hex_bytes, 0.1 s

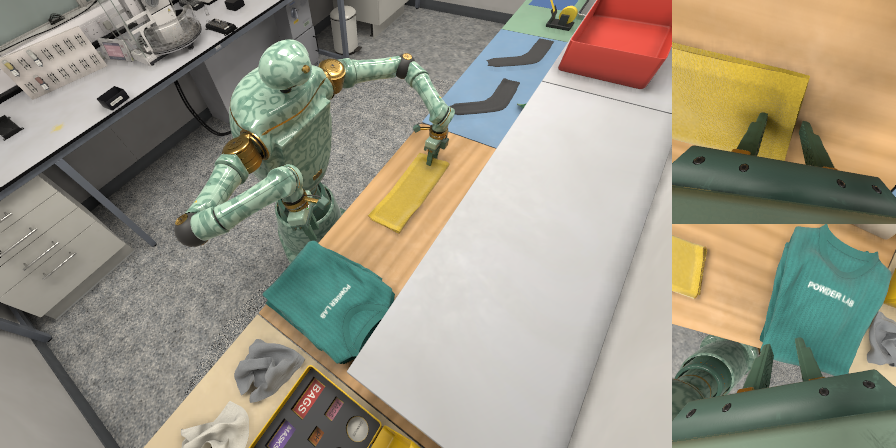R -172 829 540, 19 97 -14, -12 -12 -99, 32. L 276 1039 998, -6 99 -8, 59 10 80, 45. Base. Camera 1054, -10 82 56, 99 12 0

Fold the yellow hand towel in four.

800800800800800800B5D8008008007F87FD800F34800800800
